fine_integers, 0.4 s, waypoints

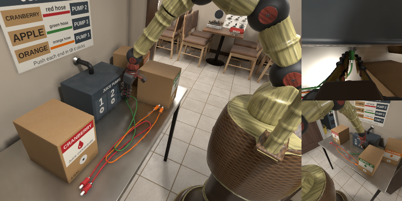R 717 141 68, 25 -9 -97, 32 -93 17, 19. Base. Camera 36 769 686, 51 -64 -58, -74 -67 9
71694,14145,6806,29471,5125,3466,1878,0,0,0

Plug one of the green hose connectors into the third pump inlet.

72652,14390,6820,29465,5141,3499,0,9,6,1
